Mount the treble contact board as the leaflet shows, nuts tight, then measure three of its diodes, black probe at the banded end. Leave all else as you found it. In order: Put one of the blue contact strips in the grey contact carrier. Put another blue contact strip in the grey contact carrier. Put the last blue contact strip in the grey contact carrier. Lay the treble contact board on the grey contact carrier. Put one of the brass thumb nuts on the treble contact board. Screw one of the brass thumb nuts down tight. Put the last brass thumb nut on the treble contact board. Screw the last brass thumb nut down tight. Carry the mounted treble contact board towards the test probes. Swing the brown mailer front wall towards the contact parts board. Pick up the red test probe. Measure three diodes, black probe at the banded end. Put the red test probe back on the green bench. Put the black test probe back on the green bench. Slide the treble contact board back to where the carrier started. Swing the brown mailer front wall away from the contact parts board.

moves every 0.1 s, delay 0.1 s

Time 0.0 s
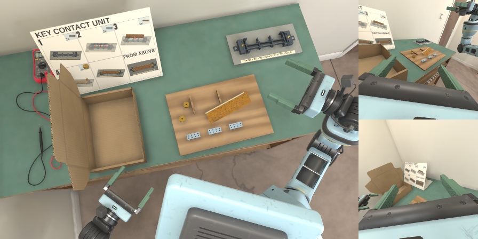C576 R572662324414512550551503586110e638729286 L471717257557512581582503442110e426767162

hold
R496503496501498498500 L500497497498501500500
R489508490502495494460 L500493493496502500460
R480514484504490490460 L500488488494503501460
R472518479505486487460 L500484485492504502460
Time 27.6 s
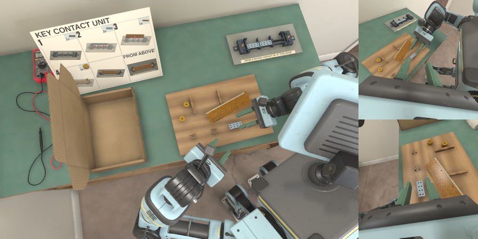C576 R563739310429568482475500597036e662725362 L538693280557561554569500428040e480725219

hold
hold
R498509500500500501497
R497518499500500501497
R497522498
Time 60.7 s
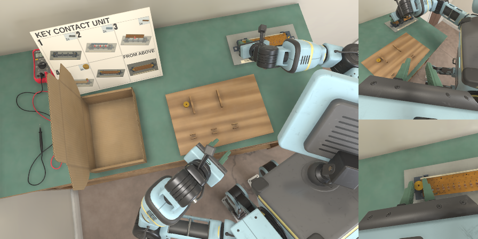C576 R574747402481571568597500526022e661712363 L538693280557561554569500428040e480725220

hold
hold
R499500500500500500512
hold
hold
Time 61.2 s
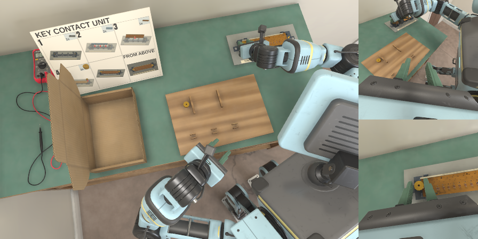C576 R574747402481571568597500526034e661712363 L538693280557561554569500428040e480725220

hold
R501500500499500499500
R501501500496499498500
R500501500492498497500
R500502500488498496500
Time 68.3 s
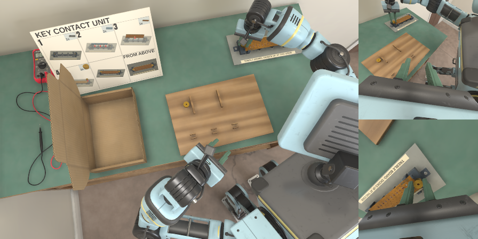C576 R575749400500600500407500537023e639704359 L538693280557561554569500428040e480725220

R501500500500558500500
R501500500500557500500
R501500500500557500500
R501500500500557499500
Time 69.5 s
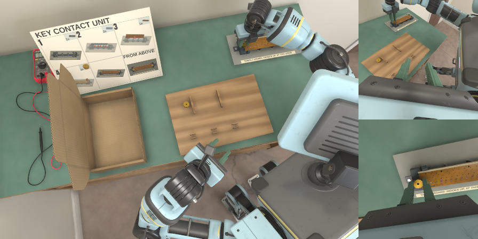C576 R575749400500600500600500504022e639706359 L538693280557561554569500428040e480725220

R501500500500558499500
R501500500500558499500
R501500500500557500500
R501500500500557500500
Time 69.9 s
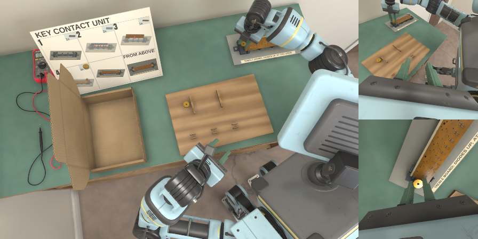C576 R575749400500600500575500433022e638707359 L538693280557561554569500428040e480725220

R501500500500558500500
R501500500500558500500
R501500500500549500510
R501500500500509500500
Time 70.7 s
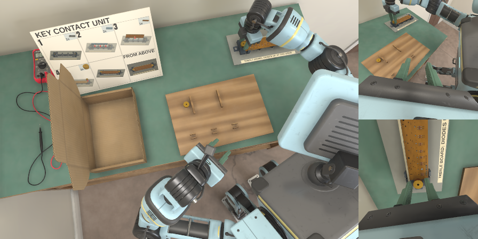C576 R575749400500600500545500411032e639707359 L538693280557561554569500428040e480725220

R500500500500442500500
R500500500500442500500
R500500500500443500500
R500500500500443500500
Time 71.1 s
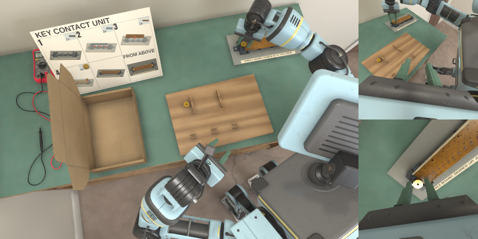C576 R575749400500600500599500488032e638706359 L538693280557561554569500428040e480725220

R500500500500443500500
R500500500500443500500
R500500500500443500500
R500499500500443500500
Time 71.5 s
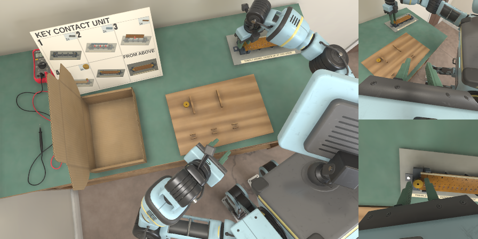C576 R575749400501600500573500568032e638706359 L538693280557561554569500428040e480725220

R500499500500443500500
R500500500500443501500
R500501500500443501500
R500500500500443500500
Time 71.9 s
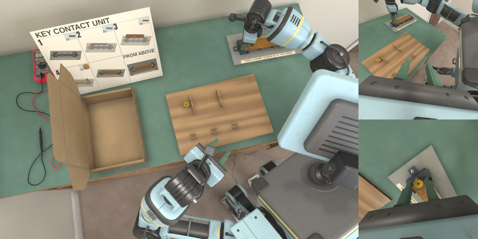C576 R575749400500600500506500600032e639705359 L538693280557561554569500428040e480725220

R499500500500442500500
R499500500500443500500
R500500500500443500500
R500500500500443499500
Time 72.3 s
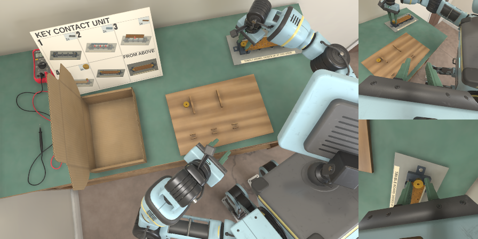C576 R575749400500600500420500560032e639705359 L538693280557561554569500428040e480725220

R500500500500442499500
R500500500500443500500
R501500500500448500500
R501500500500468500500
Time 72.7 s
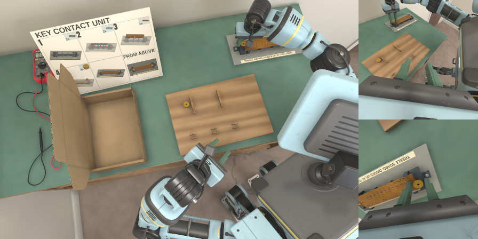C576 R575749400500600500401500489032e639704359 L538693280557561554569500428040e480725220

R500500500499489500500
hold
R499500500500500500500
R500500500501504500468
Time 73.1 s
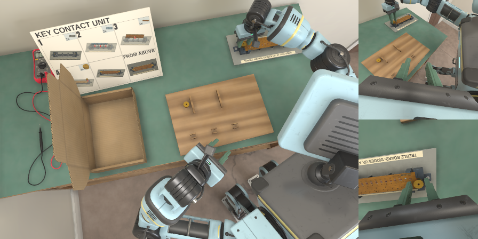C576 R575749400500600499405500470032e639704359 L538693280557561554569500428040e480725220

R500500500500524500500
R500500500500546500500
R500500500500555500500
R500500500500557500500
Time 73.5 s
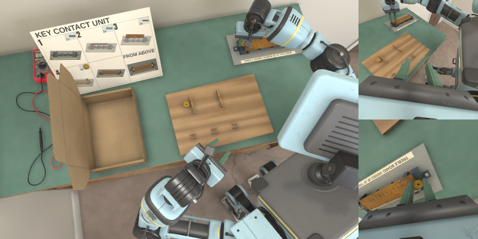C576 R575749400500600500403500526024e639704359 L538693280557561554569500428040e480725220

R501500500500558500500
R501500500500558500500
R501500500500557500500
R501500500500557500500
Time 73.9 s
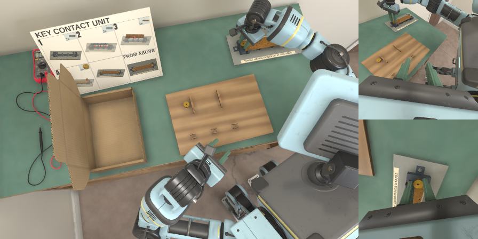C576 R575749400500600500459500591024e639705359 L538693280557561554569500428040e480725220

R501500500500557500500
R501500500500557500500
R501500500500557500500
R501500500500557499500
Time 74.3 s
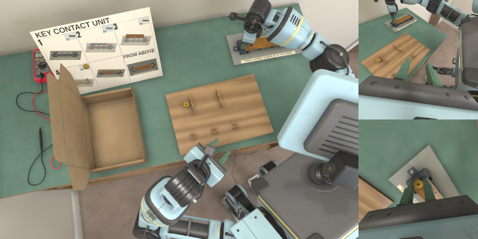C576 R575749400500600500533500594024e639705359 L538693280557561554569500428040e480725220

R501500500500557500500
R501500500500558500500
R501500499500558500500
R501500499500558500500
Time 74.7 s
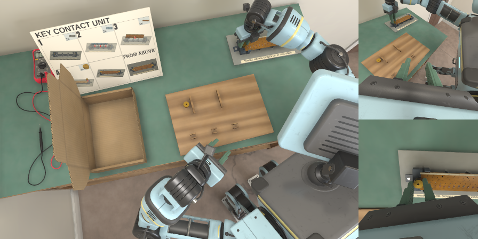C576 R575749400500600500594500535024e639706359 L538693280557561554569500428040e480725220

R501500499499557500500
R501500499499556500500
R500500499500557500500
R500500499500558500500
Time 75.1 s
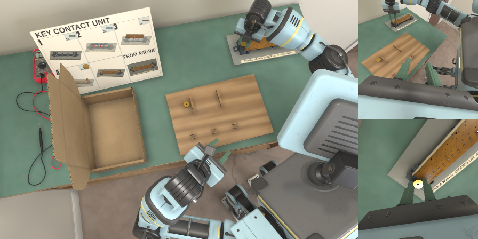C576 R575749400500600500587500451024e639707359 L538693280557561554569500428040e480725220

R500500499500557500500
R500500500500557500500
R500500500500558500500
R500500500500549500510
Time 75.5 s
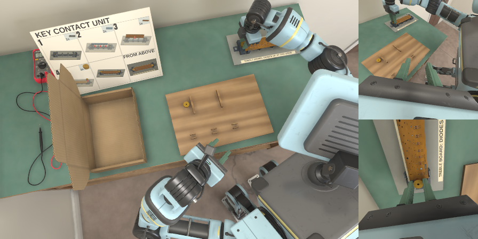C576 R575749400500600500507500400024e638707359 L538693280557561554569500428040e480725220

R500500500500508500508
R500500500500466500500
R500500500500446500500
R500500500500442500500
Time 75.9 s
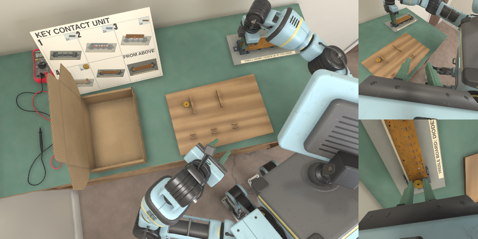C576 R575749400500600500525500403030e638707359 L538693280557561554569500428040e480725220

R500500500500443500500
R500500500500443500500
R500500500500443500500
R500500500500442500500
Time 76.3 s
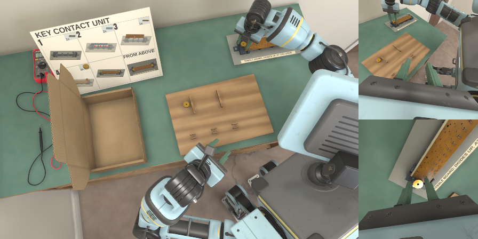C576 R575749400500600500594500466032e639706359 L538693280557561554569500428040e480725220

R500500500500442500500
R500500500500443500500
R500500500500443500500
R500500500500442500500
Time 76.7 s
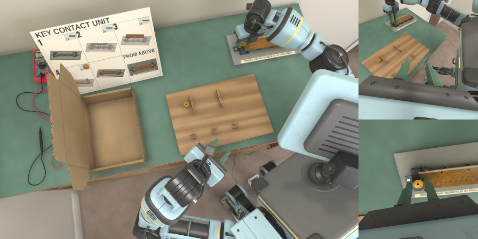C576 R575749400500600500591500541032e639706359 L538693280557561554569500428040e480725220

R500500500500442500500
R500500500500443500500
R500500500500443500500
R500500500500443500500
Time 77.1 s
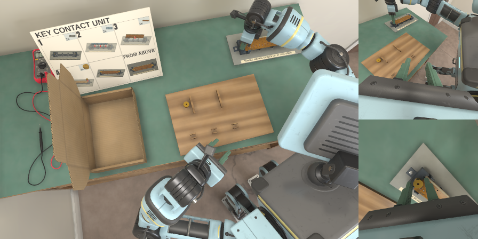C576 R575749400500600500527500596032e639705359 L538693280557561554569500428040e480725220

R500500500500443500500
R500500500500442500500
R500500500500443500500
R500500500500444500500
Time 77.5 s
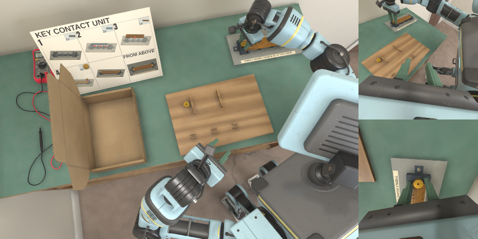C576 R575749400500600500435500576032e639705359 L538693280557561554569500428040e480725220

R500500500500443500500
R500500500500442500500
R500500500500442500500
R500500500500446500500
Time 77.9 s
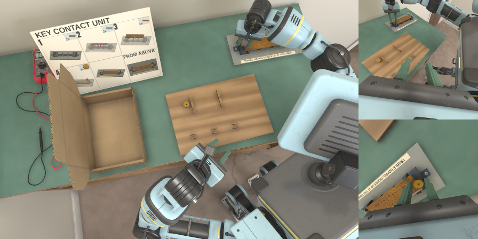C576 R575749400500600500400500510032e639705359 L538693280557561554569500428040e480725220

R500500500500468499500
R500500500500489499500
hold
hold
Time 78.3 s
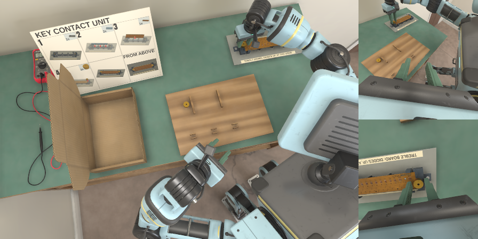C576 R575749400501600500405501470032e639704359 L538693280557561554569500428040e480725220

R500500500500524500468
R500500500500548500500
R500500500500557500500
R500500500500558500500
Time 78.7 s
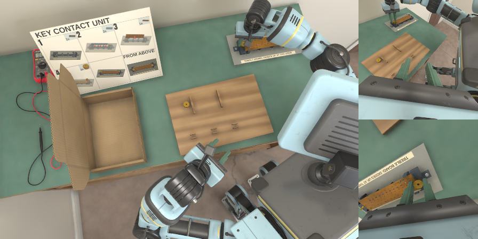C576 R575749400501600500401501516024e639704359 L538693280557561554569500428040e480725220

R500500500500557500500
R501500500500557500500
R501500500500557500500
R501500500500557500500
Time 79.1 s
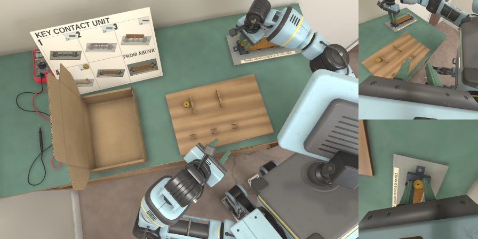C576 R575749400500600500449501586024e639705359 L538693280557561554569500428040e480725220

R501500500500557500500
R501500500500558500500
R501500500500558500500
R501500500500557500500
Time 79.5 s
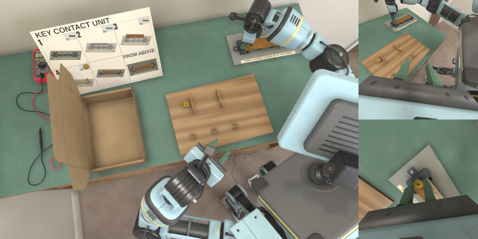C576 R575749400500600500533500594024e639705359 L538693280557561554569500428040e480725220

R501500500500557499500
R501500500500557499500
R501500500500557500500
R501500500500558500500
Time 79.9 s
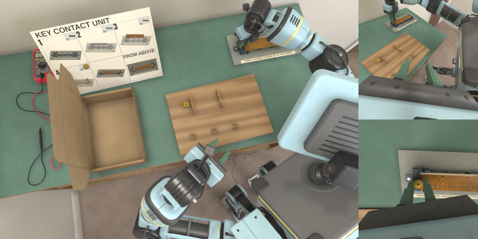C576 R575749400500600500597500525024e639706359 L538693280557561554569500428040e480725220

R501500500500557499500
R501500499500557499500
R501500499500557500500
R501500500500557500500
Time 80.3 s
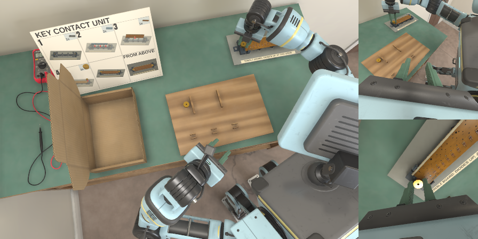C576 R575749400500600500587500451024e639707359 L538693280557561554569500428040e480725220

R500500500500558499500
R500500500500557500500
R500500500500557500500
R501500500500549500510
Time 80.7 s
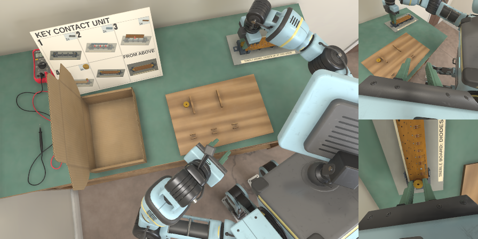C576 R575749400500600500518500402024e638707359 L538693280557561554569500428040e480725220

R500500500500509500508
R500500500500465500500
R500500499500446500500
R500500500500443500500
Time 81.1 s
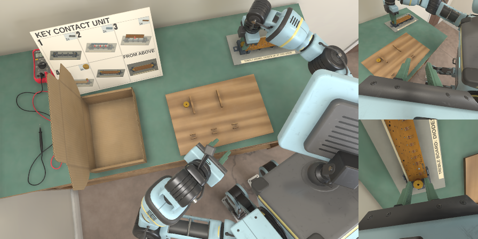C576 R575749400500600500535500406032e639707359 L538693280557561554569500428040e480725220

R500500500500443500500
R499500500500443500500
R500500500500442500500
R500500500500442500500
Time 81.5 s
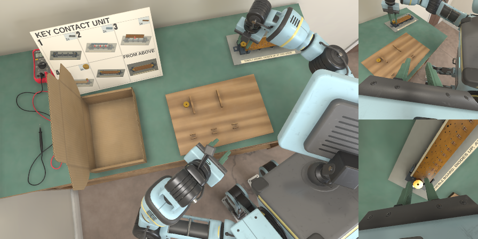C576 R575749400500600500594500467032e639707359 L538693280557561554569500428040e480725220

R500500500500443500500
R500500500500443500500
R500500500500443500500
R500500500500443500500
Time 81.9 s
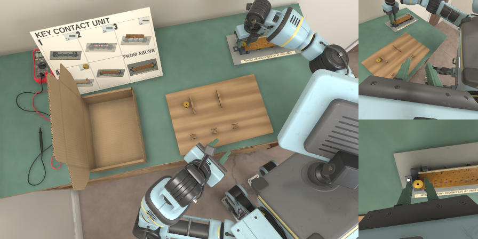C576 R575749400500600500591500542032e639706359 L538693280557561554569500428040e480725220

R500499500500443500500
R500499500500443500500
R500500500500443500500
R500500500500443500500
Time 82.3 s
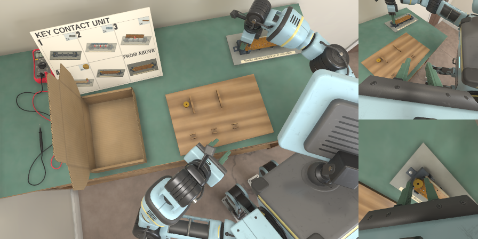C576 R575749400501600500516500599032e639705359 L538693280557561554569500428040e480725220

R500500500500443500500
R500500500500443500500
R500500500500442500500
R500500500500443500500
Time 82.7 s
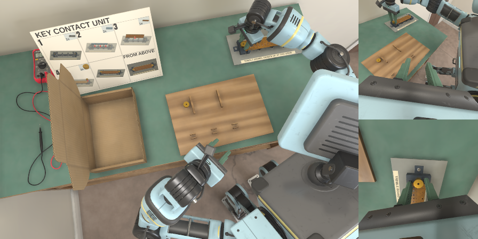C576 R575749400500600500444500583032e639705359 L538693280557561554569500428040e480725220

R500501500500443500500
R500500500499443500500
R500500500499442500500
R499500500500447500500
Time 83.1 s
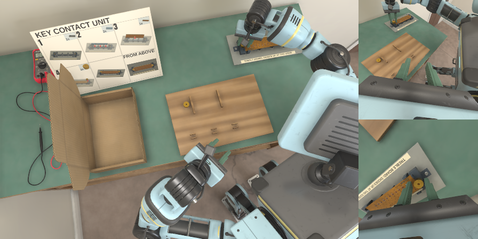C576 R575749400500600499400500499032e639704359 L538693280557561554569500428040e480725220

R500500500500467500500
R500500500500489500500
hold
R500500500
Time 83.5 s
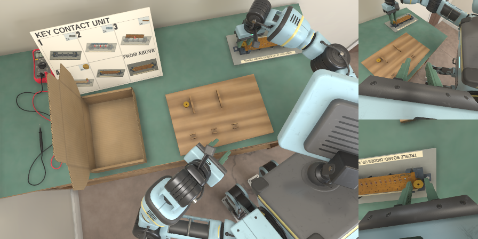C576 R575749400500600500405500470032e639704359 L538693280557561554569500428040e480725220

hold
hold
hold
R500500499
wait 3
R500500500500524500468
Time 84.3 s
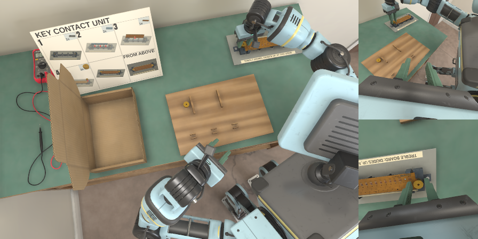C576 R575749400500600500405500470032e639704359 L538693280557561554569500428040e480725220

R500500500500548500500
R500500500500556500500
R500500500500558500500
R500500500500557500500
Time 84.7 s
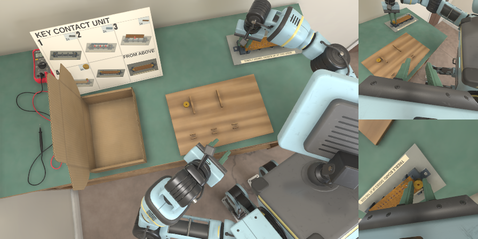C576 R575749400500600500412500547023e639705359 L538693280557561554569500428040e480725220

R501500500500558500500
R501500500500557500500
R501500500500557500500
R501500499500557500500
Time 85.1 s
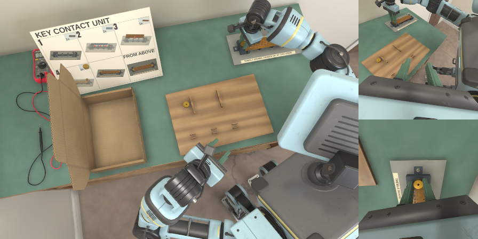C576 R574749400500600500469500595023e639705359 L538693280557561554569500428040e480725220

R501500499500558500500
R501500499500557499500
R501500499499556499500
R501500498499557500500
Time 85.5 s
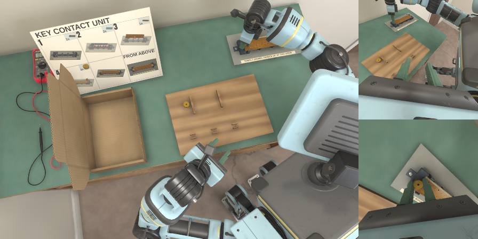C576 R574749400500600500553500585023e639706359 L538693280557561554569500428040e480725220

R501500498500557500500
R501500498500557500500
R501500498499557500500
R501500498499558500500
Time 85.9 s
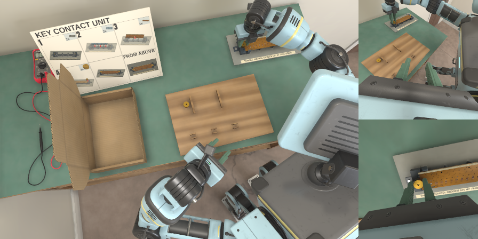C576 R575749401500600501599500514023e639706359 L538693280557561554569500428040e480725220

R500500498499557500500
R500500498499557500500
R500500498500557500500
R500500498500557500500
